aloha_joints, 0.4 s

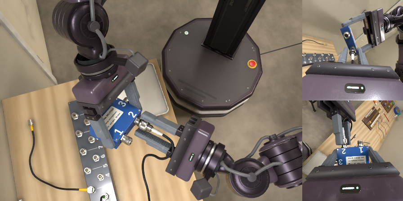R joints 133 33 -127 88 -35 29 -112, 638 -75 329, 38 49 -78, 91 -4 42, 89. L joints 89 35 -98 75 2 50 -54, 619 -38 317, 0 -100 -9, -76 -5 65, 29. Torso joints 695. Camera 725 31 895, -26 -14 -96, -48 88 0
[1.550, 0.615, -1.703, 1.308, 0.035, 0.876, -0.941, 0.26, 2.316, 0.571, -2.209, 1.544, -0.614, 0.514, -1.950, 0.81, 0.695]

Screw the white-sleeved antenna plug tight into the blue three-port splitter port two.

[1.453, 0.615, -1.501, 1.301, -0.225, 0.867, -0.362, 0.26, 2.318, 0.571, -2.210, 1.543, -0.615, 0.518, -1.954, 0.64, 0.695]
